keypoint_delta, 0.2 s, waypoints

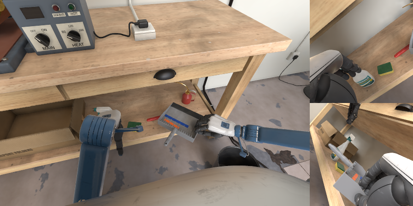R 267 786 469, -48 83 30, -78 -56 30, 0, tips 23 64 172, 28 83 178, 5 80 176, -18 79 173, -39 83 155. L -166 609 346, 0 100 0, 24 0 -97, 136, tips 21 15 175, 30 -148 177, 6 -149 178, -18 -150 173, -40 -147 146. Head -14 48. Camera 920, 0 75 67, 100 0 0

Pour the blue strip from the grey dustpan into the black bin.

R533503455498499498498499498t499520491i501478491m501490494r500497499l500501500 L500500500500500500500500500 E499500
